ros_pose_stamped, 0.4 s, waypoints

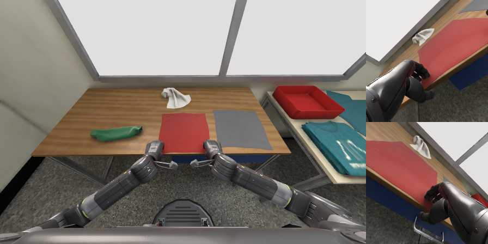R 375 -125 849, 21 0 -98, 98 4 21, 41, tips 15 19 125, 21 75 125, 4 75 126, -12 75 122, -28 77 109. L 373 116 849, 24 -1 -97, -97 3 -24, 40, tips 15 -20 124, 21 -74 125, 4 -76 126, -13 -75 122, -27 -77 109. Base. Head 0 49. Camera 71 0 1445, 66 0 -75, 0 -100 0
right_pose: {position: {x: 0.3750, y: -0.1248, z: 0.8494}, orientation: {x: 0.690, y: 0.716, z: 0.076, w: 0.076}}
right_gripper: {position: 0.0407}
right_thumb: {thumb_x: 0.0150, thumb_y: 0.0194, thumb_z: 0.1246}
right_index: {index_x: 0.0207, index_y: 0.0748, index_z: 0.1252}
right_middle: {middle_x: 0.0042, middle_y: 0.0753, middle_z: 0.1255}
right_ring: {ring_x: -0.0125, ring_y: 0.0749, ring_z: 0.1216}
right_little: {little_x: -0.0276, little_y: 0.0767, little_z: 0.1092}
left_pose: {position: {x: 0.3733, y: 0.1161, z: 0.8491}, orientation: {x: -0.690, y: 0.714, z: -0.085, w: 0.084}}
left_gripper: {position: 0.0401}
left_thumb: {thumb_x: 0.0152, thumb_y: -0.0197, thumb_z: 0.1241}
left_index: {index_x: 0.0211, index_y: -0.0738, index_z: 0.1253}
left_middle: {middle_x: 0.0041, middle_y: -0.0758, middle_z: 0.1260}
left_ring: {ring_x: -0.0127, ring_y: -0.0749, ring_z: 0.1220}
left_little: {little_x: -0.0273, little_y: -0.0768, little_z: 0.1093}
base: {forward: 0.0000, left: 0.0000, turn_left: 0.000}
head: {pan: -0.001, tilt: 0.849}

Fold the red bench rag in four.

right_pose: {position: {x: 0.3669, y: -0.1248, z: 0.8419}, orientation: {x: 0.677, y: 0.702, z: 0.161, w: 0.153}}
right_gripper: {position: 0.0400}
right_thumb: {thumb_x: 0.0151, thumb_y: 0.0191, thumb_z: 0.1251}
right_index: {index_x: 0.0215, index_y: 0.0742, index_z: 0.1254}
right_middle: {middle_x: 0.0041, middle_y: 0.0732, middle_z: 0.1255}
right_ring: {ring_x: -0.0125, ring_y: 0.0747, ring_z: 0.1216}
right_little: {little_x: -0.0273, little_y: 0.0773, little_z: 0.1093}
left_pose: {position: {x: 0.3658, y: 0.1167, z: 0.8416}, orientation: {x: -0.677, y: 0.699, z: -0.166, w: 0.158}}
left_gripper: {position: 0.0400}
left_thumb: {thumb_x: 0.0154, thumb_y: -0.0192, thumb_z: 0.1239}
left_index: {index_x: 0.0211, index_y: -0.0748, index_z: 0.1253}
left_middle: {middle_x: 0.0041, middle_y: -0.0738, middle_z: 0.1251}
left_ring: {ring_x: -0.0128, ring_y: -0.0747, ring_z: 0.1219}
base: {forward: 0.0000, left: 0.0002, turn_left: 0.000}
